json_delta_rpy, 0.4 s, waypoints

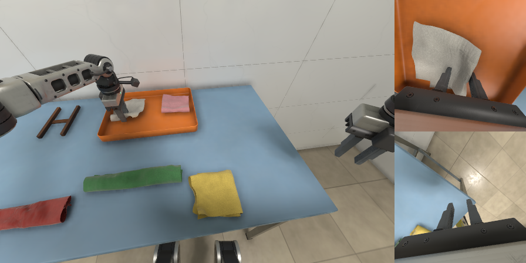R 318 -370 130, 0 0 -100, -52 -85 0, 30. L 584 302 18, 4 1 -100, -99 -15 -4, 41. Base. Head 0 49. Camera 118 0 443, 66 0 -75, 0 -100 0

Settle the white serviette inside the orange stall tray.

{"right": {"position": {"x": 0.1, "y": 0.2, "z": 0.2}}, "left": {"position": {"x": 4.9, "y": 0.9, "z": -1.1}, "grip": 0.29}, "base": {"forward": -0.1, "left": 0.0, "turn_left": 0.0}, "head": {"pan": -0.1, "tilt": 0.0}}
